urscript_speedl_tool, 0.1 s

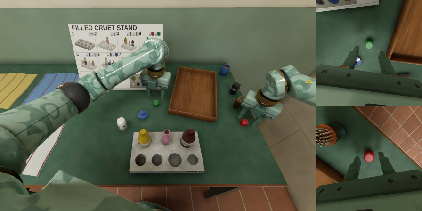R 372 493 315, 0 100 -1, 78 0 -62, 45. L -10 458 419, 0 100 0, 95 0 -32, 49. Base. Head 19 52. Camera 1333, 0 79 62, 100 0 0

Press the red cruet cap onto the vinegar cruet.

speedl(in_tool([-0.005, -0.005, 0.059, 0.00, 0.00, 0.00]), a=5) # right
rq_move(150) # right
speedl(in_tool([0.000, 0.000, 0.000, 0.00, 0.00, 0.00]), a=5) # left
rq_move(140) # left
set_base([0.000, 0.000, 0.00])
set_head([0.00, 0.00])
